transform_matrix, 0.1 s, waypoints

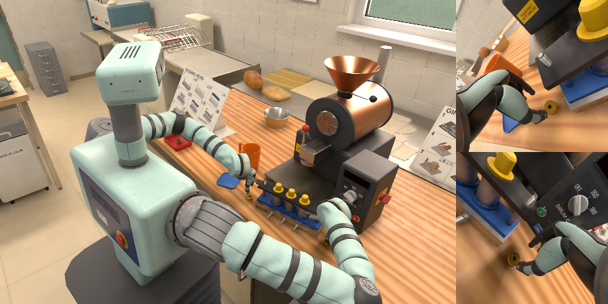R 478 -315 62, 0 0 -100, 99 12 0, 21, tips 13 16 105, 13 63 105, 5 37 62. L 461 27 63, 0 0 -100, -93 -37 0, 22, tips 13 -16 104, 13 -64 105, 5 -36 62. Base. Camera -247 -559 870, 58 58 -57, 70 -71 -1
right matrix: -0.123 0.992 -0.003 0.478 0.992 0.123 -0.001 -0.315 -0.001 -0.004 -1.000 0.062; gripper: 0.021; thumb: 0.013 0.016 0.105; index: 0.013 0.063 0.105; middle: 0.005 0.037 0.062
left matrix: 0.373 -0.928 0.000 0.461 -0.928 -0.373 0.000 0.027 0.000 0.000 -1.000 0.063; gripper: 0.022; thumb: 0.013 -0.016 0.104; index: 0.013 -0.064 0.105; middle: 0.005 -0.036 0.062
base: 0.000 0.000 0.000

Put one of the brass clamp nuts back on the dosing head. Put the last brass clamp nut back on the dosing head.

right matrix: -0.124 0.992 -0.003 0.478 0.992 0.124 0.016 -0.316 0.016 -0.001 -1.000 0.035; gripper: 0.024; thumb: 0.013 0.014 0.105; index: 0.013 0.065 0.105
left matrix: 0.374 -0.928 0.000 0.461 -0.928 -0.374 -0.001 0.027 0.000 0.000 -1.000 0.036; gripper: 0.023; thumb: 0.013 -0.015 0.104; index: 0.013 -0.064 0.106
base: 0.000 -0.001 0.000
